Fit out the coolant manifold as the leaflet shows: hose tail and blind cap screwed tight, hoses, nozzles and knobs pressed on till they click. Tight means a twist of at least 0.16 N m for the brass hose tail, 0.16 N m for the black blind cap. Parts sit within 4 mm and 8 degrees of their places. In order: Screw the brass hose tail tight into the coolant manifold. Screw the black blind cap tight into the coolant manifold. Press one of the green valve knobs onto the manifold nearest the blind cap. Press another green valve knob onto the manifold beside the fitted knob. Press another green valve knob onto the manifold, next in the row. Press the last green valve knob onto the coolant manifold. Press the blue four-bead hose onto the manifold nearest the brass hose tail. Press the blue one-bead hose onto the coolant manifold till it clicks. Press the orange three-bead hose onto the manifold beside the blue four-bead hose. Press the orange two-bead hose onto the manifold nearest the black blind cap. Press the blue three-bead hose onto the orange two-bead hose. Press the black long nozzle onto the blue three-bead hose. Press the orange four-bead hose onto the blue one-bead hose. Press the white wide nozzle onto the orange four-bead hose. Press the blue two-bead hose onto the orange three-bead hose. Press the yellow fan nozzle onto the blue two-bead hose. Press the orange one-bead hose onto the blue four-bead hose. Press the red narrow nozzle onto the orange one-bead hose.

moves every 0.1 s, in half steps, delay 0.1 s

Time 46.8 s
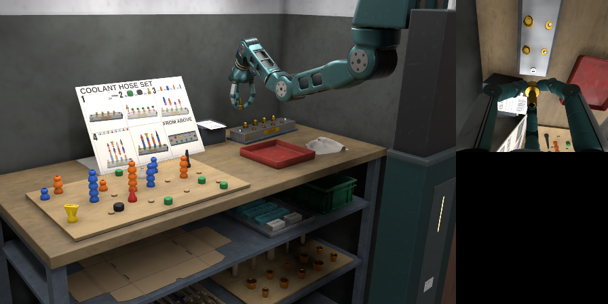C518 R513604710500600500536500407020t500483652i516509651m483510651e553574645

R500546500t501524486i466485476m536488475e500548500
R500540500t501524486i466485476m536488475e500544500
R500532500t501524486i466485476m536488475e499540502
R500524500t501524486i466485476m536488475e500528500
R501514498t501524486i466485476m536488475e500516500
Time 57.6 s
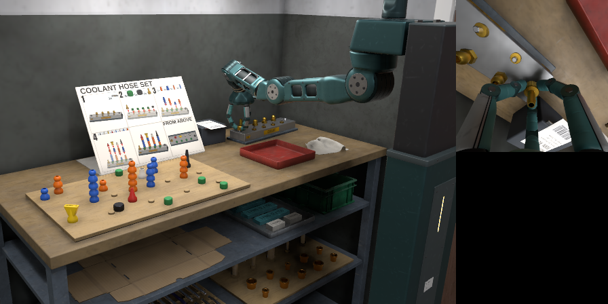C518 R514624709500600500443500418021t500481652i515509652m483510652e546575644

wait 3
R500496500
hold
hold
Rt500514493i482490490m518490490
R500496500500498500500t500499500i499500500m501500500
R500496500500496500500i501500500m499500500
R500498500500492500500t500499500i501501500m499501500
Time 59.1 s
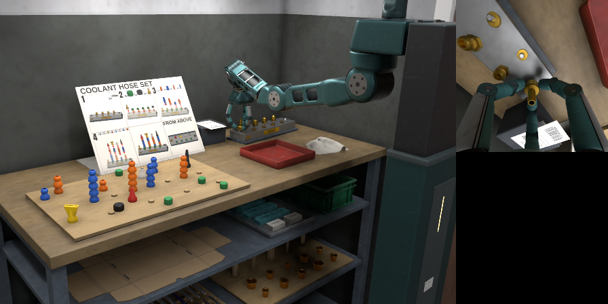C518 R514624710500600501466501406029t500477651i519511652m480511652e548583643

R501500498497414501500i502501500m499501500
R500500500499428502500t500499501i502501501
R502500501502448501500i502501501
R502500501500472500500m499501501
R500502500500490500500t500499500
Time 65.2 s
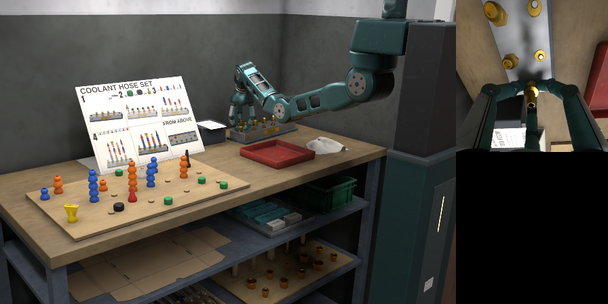C518 R514625709500600499502499400020t500481652i515509652m483510652e552591643

R500498500503586499500m532481475
R500498500500572500500
R500498500500552500500
R500498500501528498500
hold
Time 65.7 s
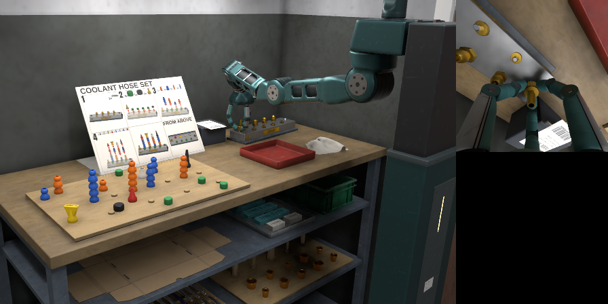C518 R514625709500600500444500417020t500481652i515509652m483510652e546576644

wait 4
R502496501
hold
hold
R501496503499498502500t500514493i482490490m518490490
R501496503499496502500t500499500i499500500m501500500
R502496501500496500500i501500500m499500500
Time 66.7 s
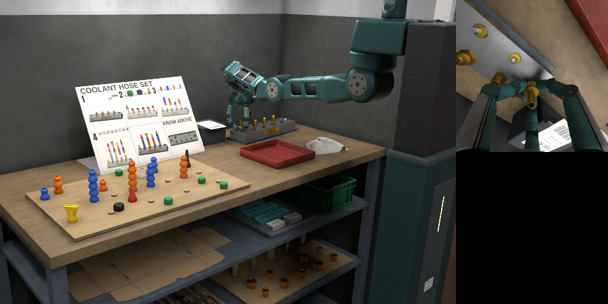C518 R514625709501600500443500418020t500481652i515509652m483510652e545574644

R502498501500494500500t500499500m499501500
R500500500500480500500t500498500i501500499m499501499
R500500500500464500500t500497500i501501499m499501499
R500500500500442500500t500496500i502501499m497502499
R500500500500424500500t500498500i502501499m498501500
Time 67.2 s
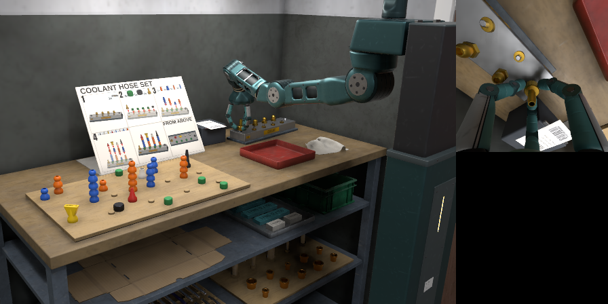C518 R514624710501600500456500410027t500478652i518510652m481511652e547579643

R501502498500412500500
R501502498499412502500i503502501
R502500501499428502500t500499500m499500501
R502500501500448500500
R500500500500472500500
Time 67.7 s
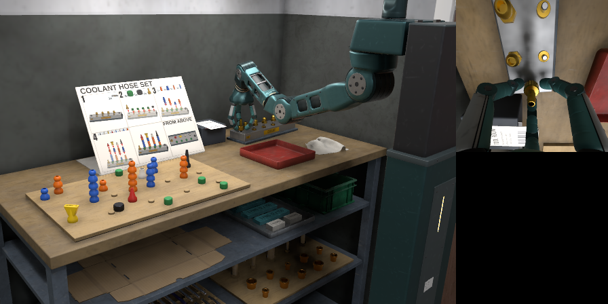C518 R514624709500600500524500403033t500475652i521512652m478512652e553592643

hold
R500500500
hold
hold
hold
hold
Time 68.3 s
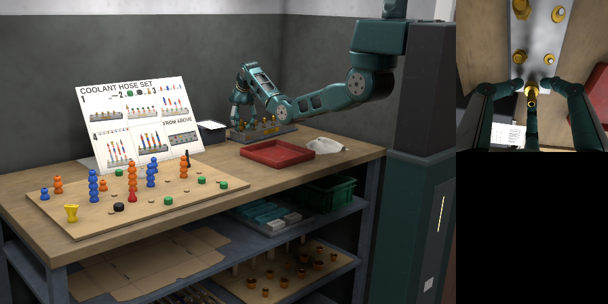C518 R514624710500600500536500407034t500475652i522513653m478513653e555593643

R499502497
hold
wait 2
R499500502500502500500t500504500i496497500m505497500
hold
R499498502500504500500i495497500
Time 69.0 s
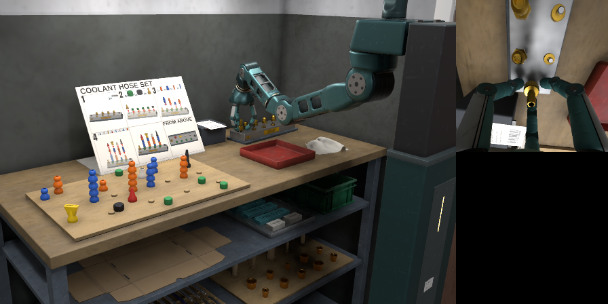C518 R514624710500600500535500406030t500476652i521512653m480512653e555593643

R500498500500506500500t500504501i495497500m505497500
R500498500500506500500t500504501i495497500m501500500
R500500500500506500500t500501500i498499499m502499499
R500500500500518500500t500510495i486492492m515491492
R500500500500534500500t500520488i473485481m528484481
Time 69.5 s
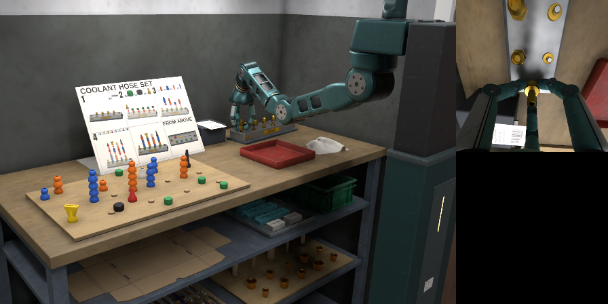C518 R514624710500600500530500405024t500479653i517510653m482511653e554592643

R500500500500558500500t500524486i470483478m531482478
R500498500500576500500
R500498500500586500500t500523487i470483479m531482478
R500498500501584498500t500525485i467481475m533481474
R500498500501570498500m534481474
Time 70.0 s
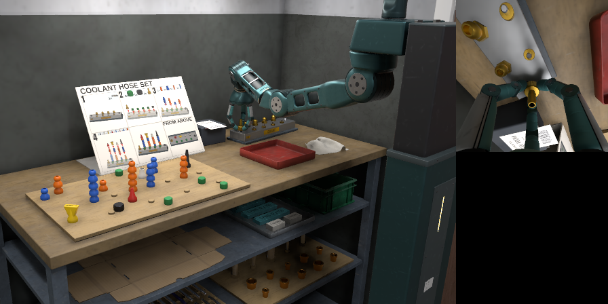C518 R514625710500600499471499404020t500481652i516509652m484509652e549586643

R500498500503550499500
R502496501502528501500
hold
hold
hold
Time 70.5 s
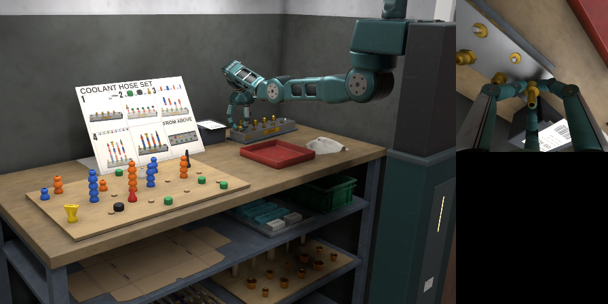C518 R514625710500600500443500418020t500481651i516509652m484509652e546575644

R500498500500498500500t500513494i482490490m519489490
R500498500500496500500t500500499i499500500m501500500
R500498500500496500500t500499500i501500500m499500500
R502498501500492500500t500499500i501501500m499501500
R502500501500480500500t500499500i501501499m499501499
R500500500500466500500t500498500i501501499m499501499
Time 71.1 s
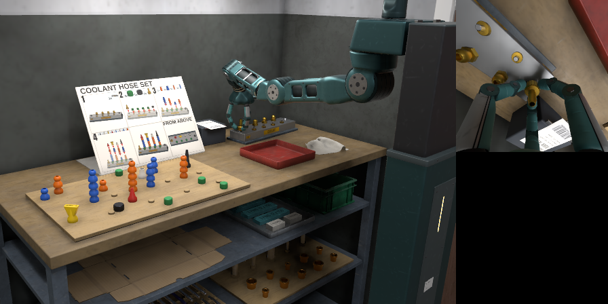C518 R514624710500600500447500415025t500479652i518510653m481511653e546576644

R500500500500442500500t500496500i503502499m497502499
R500500500500422500500t500498500i502501500
R501502498500412500500m498501500
R501502498500414500500t500499500i502501500m499501500
R502500501500430500500i502501500
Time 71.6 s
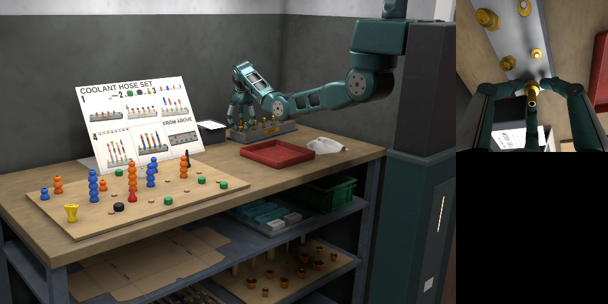C518 R514624709500600500505500400031t500476652i521512652m479512652e551589643

R502500501500448500500t500498500
R500500500500472500500t500499501
R500502500500490500500t500499501
hold
hold
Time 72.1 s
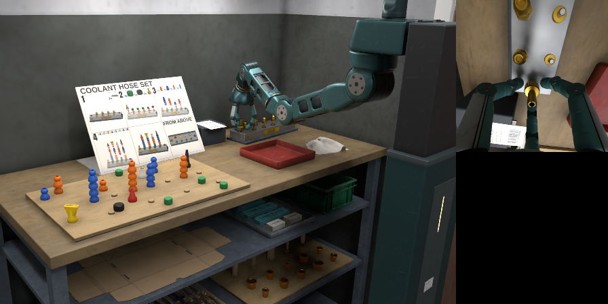C518 R514624710500600500536500407034t500474653i522513652m478513652e555593643

R501500498500502500500t500503500i498499501m501499501
R499500497500504500500t500506500i497498501m503498501
R499500497500504500500i496498500
R499498497500506500500t500506500i495497500m505497500
Rt500501500i495497500m505497500
R500500500500508500500i495497500m505497500
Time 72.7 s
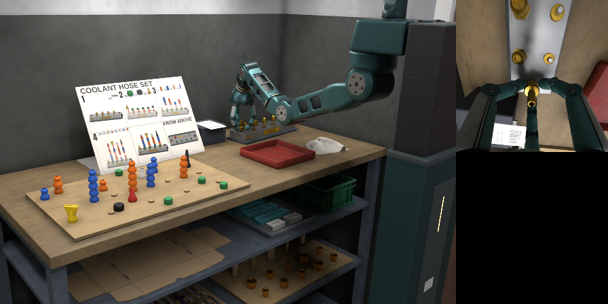C518 R514624709500600500533500406027t500479653i519511653m481511653e554593643

R500500500500518500500t500508496i493496496m507496496
R500500500500534500500t500520491i481489488m520488487
R500502500500558500500t500529484i470482477m531482476
R500500500500576500500t500531482i468481475m533481474
R501498498500586500500i468481475
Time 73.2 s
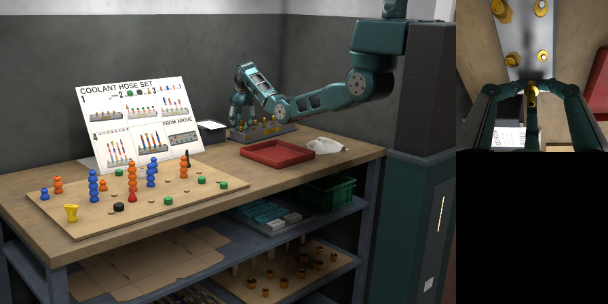C518 R514624709500600500509500400021t500481653i516509652m484509652e552591642

R501498498498586499500t500529483
R501498498498570499500
R501498498501550498500
R501496498501528498500
hold
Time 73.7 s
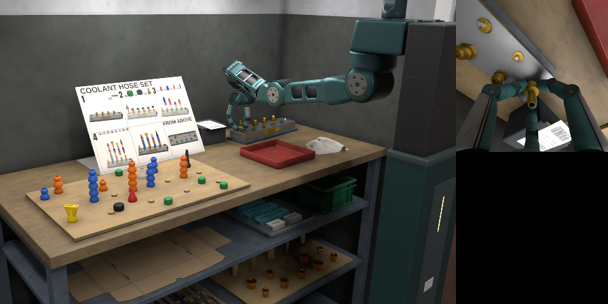C518 R514625709500600500447500415020t500481652i516509652m484509652e546576644

hold
hold
R501498498500498500500t500515493i483490490m518489490
R501498498500496500500t500501500i499500500m501500500
R501498498499494502500t500499500i501500500m499500500
R503498499499492502500t500499500i501501500m499501500
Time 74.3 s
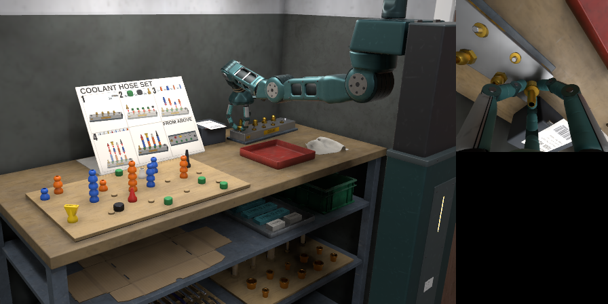C518 R514624709501600500444500417022t500480653i516509652m483510652e545574644

R500500500500480500500t500499499i501501499m499501499
R500500500500466500500t500498499i502501499m499501499
R500500500500442500500t500495499i504502500m496502499
R500500500500422500500i504502501
R500500500500412500500t500497500m497502500
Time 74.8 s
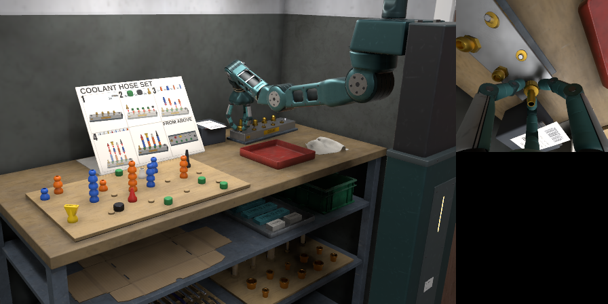C518 R514624709500600500466500406029t500476652i519511651m480511652e548583643

R502500501499414502500
R502500501499428502500i501501500
R502500501502448501500
R500500500502472501500
hold
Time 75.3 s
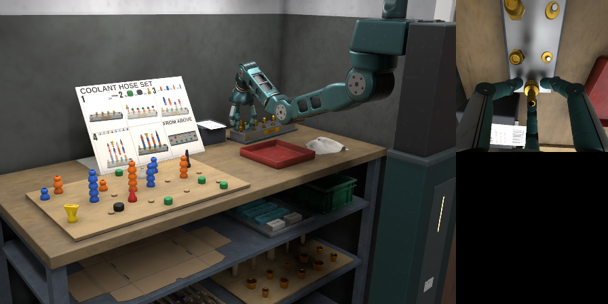C518 R514624709500600500532500405035t500474652i522513652m477513652e554593643

hold
hold
Rt500504500i496498500m503498500
R500498500500504500500
R500498500500506500500t500504500i496498500
R500500500500506500500t500504500i496498500m503498500
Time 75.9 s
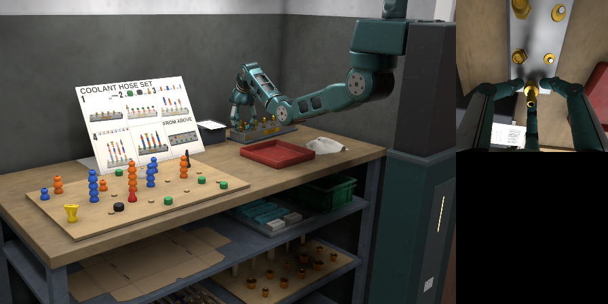C518 R514624709500600500535500406031t500476652i520512652m479512652e555594643

R500500500498504499500t500504500i496498500m503498500
R500500500498506499500t500499500i496498500
R500500500500518500500t500501500i499499499m501500500
R500500500500534500500t500511495i486492492m513492493
R500500500500558500500t500522489i474485482m525485484
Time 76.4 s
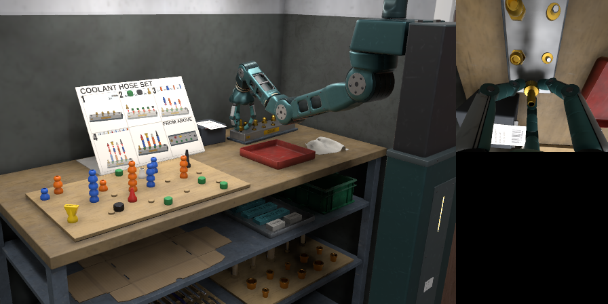C518 R514624709500600500527500404026t500478653i517510653m481511652e554592643

R500500500501576498500t500522488i474485482m526485483
R498498499501586498500t500519491i477487486m523487486
R500498500501586498500t500520490i476486484m524486485
R500498500501570498500t500522488i473484481m527484482
R500498500501550498500t500525486i470483478m530483479
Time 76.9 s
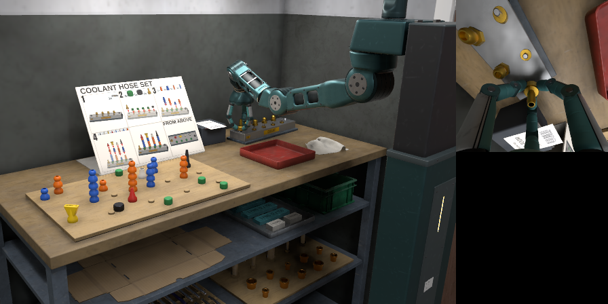C518 R514624709500600499464500407021t500481651i515509651m483510651e548583643

R500498500500528500500t500519490i476486484m524486485
Rt500518491i477487486m522487486
hold
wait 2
R502498501
hold
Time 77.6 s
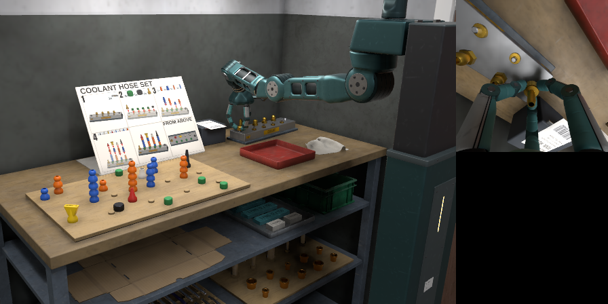C518 R514624709501600499443500418021t500481651i515509651m483510651e545573644

R501496503
hold
Rt500520490i475486484m524487485
Rt500522488i472485481m527485482
Rt500518491i477487485m522488486
R500496500502498501500t500506497i492495496m508496496
Rt500499500i501500500m499500500
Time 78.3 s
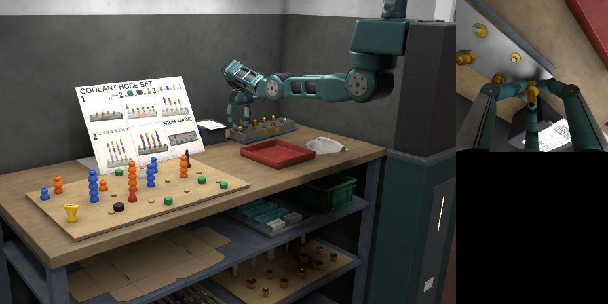C518 R514624709501600499443500418021t500481651i515509652m483510651e545572644

R501498503500496500500t500499500i501501500m499501500
R501498503500492500500t500498500i501501500m499501500
R500498500500480500500t500498500i501501500m499501500
R501500498500466500500t500497500i501501500m498501500
R500502500500442500500i501501499
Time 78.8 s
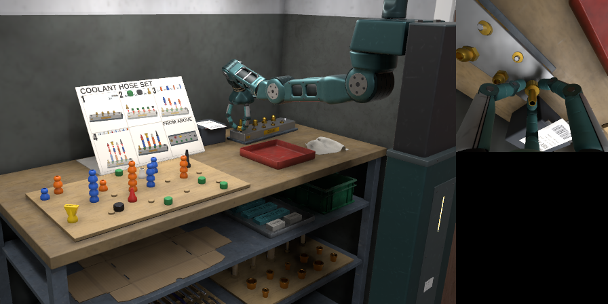C518 R514624710500600500449500414027t500478652i519511652m481511652e546576644

R500502500499422502500t500499500m499500500
R501502498499412502500i502501500
R503500499500414500500t500499500i503501500m499501500
R502500501500428500500t500498501i502501501
R500500500500448500500i502501501m498501501
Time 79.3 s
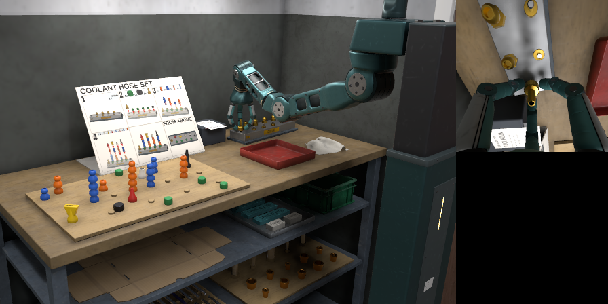C518 R514624710500600500512500401031t500476652i521512652m479512652e552591643

R500500500502472501500
hold
hold
hold
hold
R500502500
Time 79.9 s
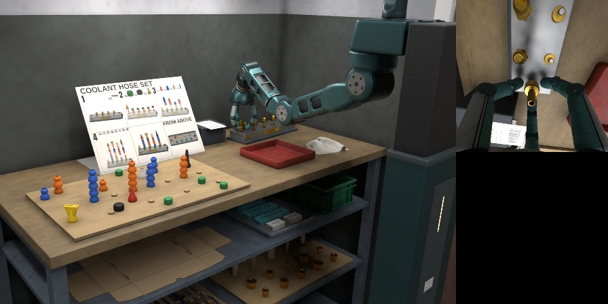C518 R514624710500600501536501407035t500474653i522513653m477513653e555593643

hold
hold
hold
R499500497498502499500t500506500i495497500m505497500
R499502497498504499500
R499500497500504500500t500506500i495497500m505497500
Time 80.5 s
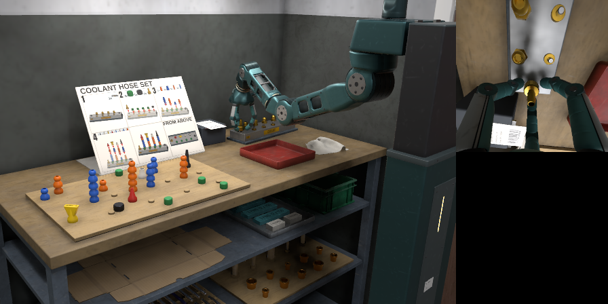C518 R514624709500600500535500406030t500477653i521512653m479512653e555593643

R500500500500504500500t500501500i495497500m505497500
R501500498500504500500i495497500m505497500
R500500500500508500500t500503499i498499499m502499499
R500502500500520500500t500514494i485492492m514492492
R500502500500534500500t500525487i473485481m526485481
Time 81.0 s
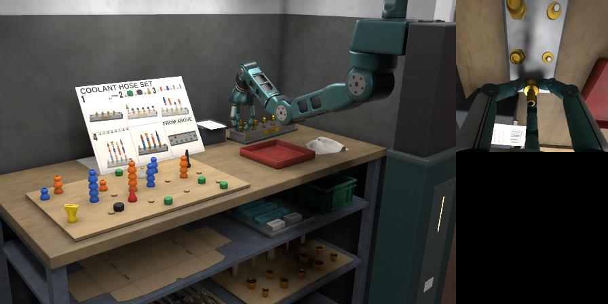C518 R514624709500600500529500404024t500478653i517510654m483510653e554593643

R500500500500556500500t500530482i466480473m534480473
R500500500500576500500m533481474
R501498498501586498500
R501498498501584498500
R501498498501570498500t500528484
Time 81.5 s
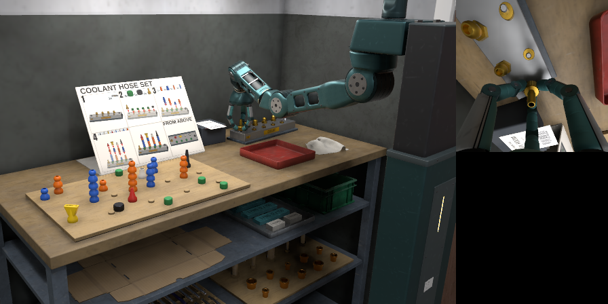C518 R514625709500600500471500404020t500481652i515509652m484509652e549587643

R501498498500552500500
R503498499500528500500
hold
hold
R503498499498498499500t500522489i474485483m526485483
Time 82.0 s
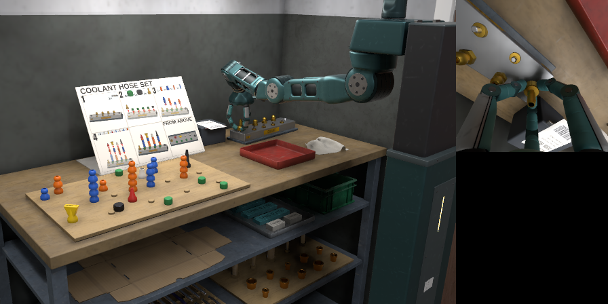C518 R514625709500600500443500418020t500481652i515509652m484509652e545575644

R501498498498496499500t500508497i490494496m510494496
R501498498500494500500t500499500i501500500m499500500
R503498499500490500500t500499500
R503500499500480500500t500499499i501501499m499501499
R500500500500464500500t500498499i502501499m499501499
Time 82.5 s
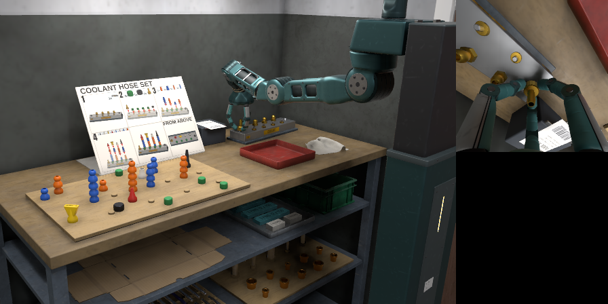C518 R514624709501600500447500415025t500478653i517510653m482511653e546576644

R500500500499442502500t500495499i505503499m496502499
R500500500499422502500t500495500i505503500m496502500
R502500501500412500500
R500500500500414500500t500500501i502501501
R500500500500430500500
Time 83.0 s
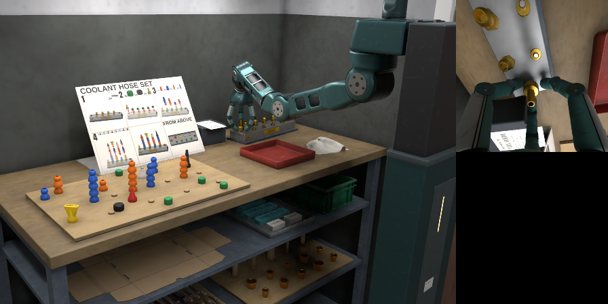C518 R514624709501600500505500400035t500473652i522513652m478513652e551589642

R500500500501448503500
R502500501501470503500
R502500501
hold
hold
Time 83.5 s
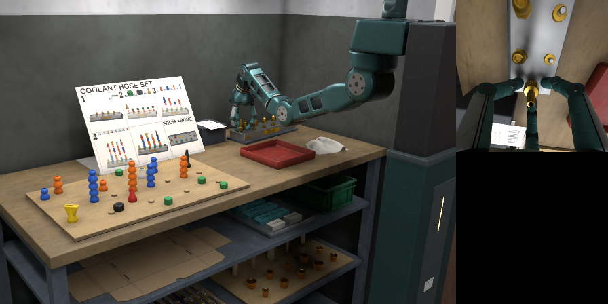C518 R514624709500600500537501407035t500474653i523513653m478513652e555594643

hold
R500500500500502500500t500504500i497498500m502499500
R500500500500504500500t500506500i495497500m504498500
R500500500500506500500t500506500
R500500500498506499500t500506500i495497500m504498500
R501500498498504499500t500501499i495497500m504498500
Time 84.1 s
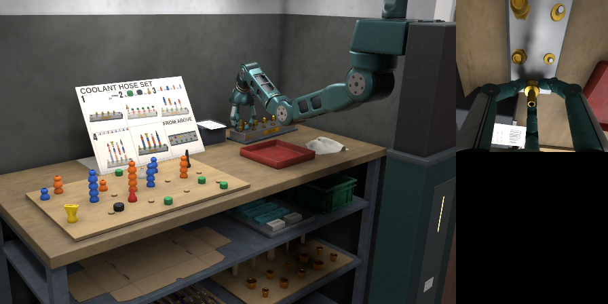C518 R514624710500600500534501406026t500479653i518511653m481511652e555594643

R501500498500506500500t500500499i499500500m504498500
R501500498500520500500t500508497i493496496m506496497
R500500500500536500500t500520492i480488488m519489489
R500500500501558498500t500529484i469482477m529483478
R501500498501576498500t500531482i467480474m532481475
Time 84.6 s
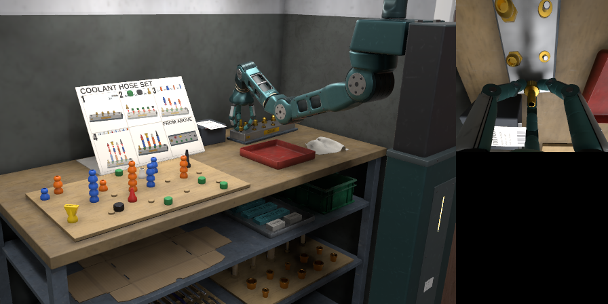C518 R514625710500600500515500401021t500481653i516509652m483510652e553592643

R501498498501586498500
R501498498500584500500
R501498498501570498500t500529483i468481475
R501498498501552498500i468481475
R501498498500528500500
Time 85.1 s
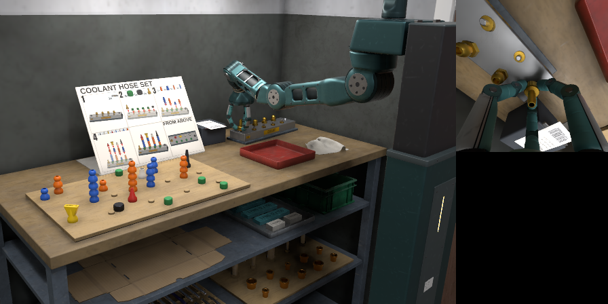C518 R514625710501600500450501414020t500481652i516509652m484509651e547580643

R501498498500510500500
hold
hold
Rt500523488i475485483m525485484
R501498498500496500500t500508497i491494496m509495496
Rt500499500i501500500m499500500
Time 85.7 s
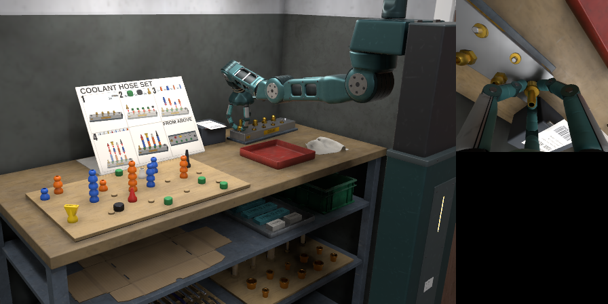C518 R514625709501600501443501418021t500481653i516509652m483510652e545575644

R500498500500492500500t500499500
R500500500499480502500t500499499i501501499m499501499
R500500500499464502500t500499499i502501499m499501499
R500500500500442500500t500495500i505503500m496502500
R500500500500424500500t500494500m495503501
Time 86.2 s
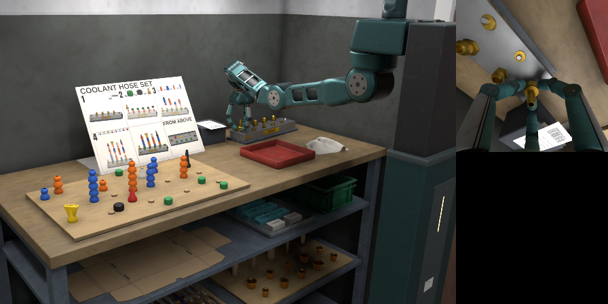C518 R514624709500600500460500408027t500478653i518510652m481511651e547581643

R503500499500414500500t500496500m497502501
R502500501500414500500
R502500501500428500500t500501500
R500500500499446502500
R500500500499470502500
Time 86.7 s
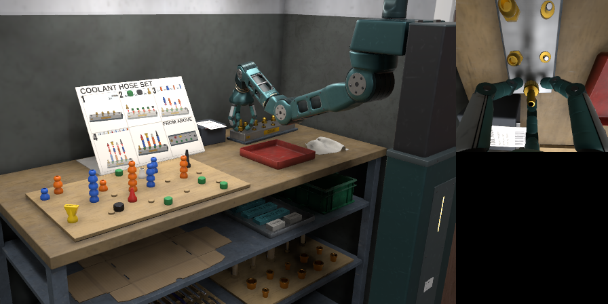C518 R514624709500600501528500404036t500474653i522513652m477513652e553593642

hold
hold
hold
R500500500500504500500t500506500i496498500m504498500
hold
R500500500500504500500t500506500i496498500m504497500
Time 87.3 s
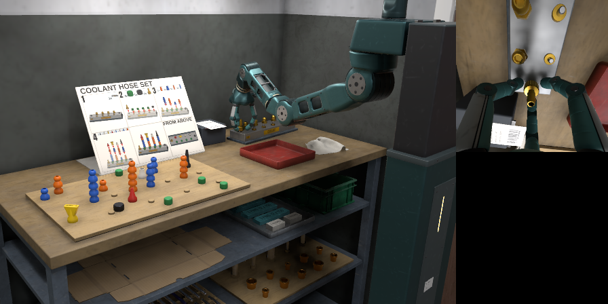C518 R514625709500600500535500406034t500475653i522513652m478513652e555594643

R500500500500506500500t500501500i496498500m504497500
R500500500500506500500i496498500m504497500
R501500498500508500500i496498500m500500499
R500500500500518500500t500508497i494496497m507496497
R500500500498534499500t500519491i481489488m520488488
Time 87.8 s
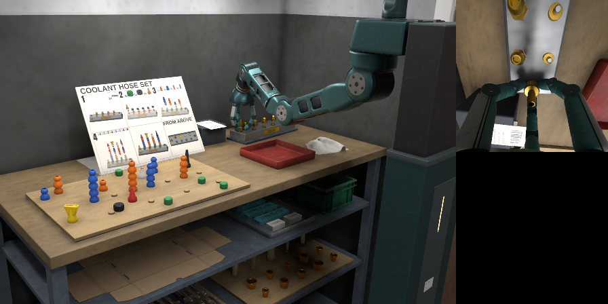C518 R514624709500600500531501405025t500478653i517510653m482511653e554593643

R498500499498558499500t500523488i476486484m526485484
R498498499501576498500
R498498499501586498500
R500498500501586498500t500523488i474485483m527484482
R500498500501570498500t500525486i471483479m530482478
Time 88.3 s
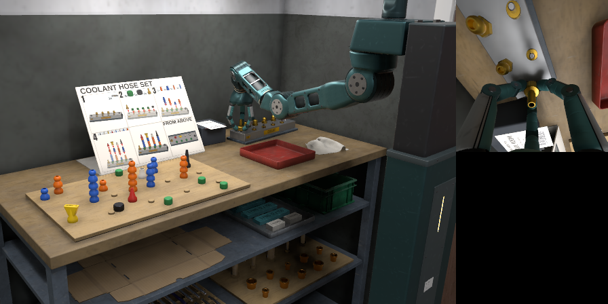C518 R514625709500600500478500402021t500481652i516509652m483510652e549586643

R500498500503552499500t500528484i469482476m533481475
R500498500502528501500
R500496500500510500500
hold
hold
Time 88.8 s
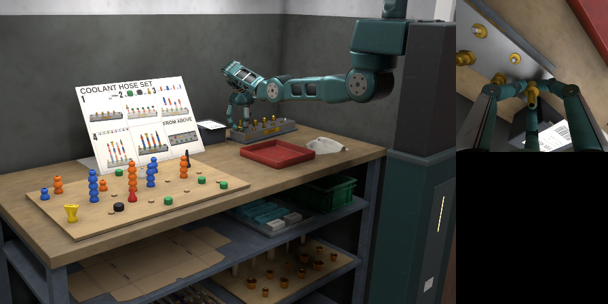C518 R514625709500600500442500418021t500481652i516509651m483510652e545574644

R500496500500498500500t500521489i475486483m526485483
R500498500500496500500t500507497i491495496m509494496
R500498500500496500500t500499500i501500500m499500500
R500498500500492500500t500499500
R500498500500480500500t500499500i501501500m499501500
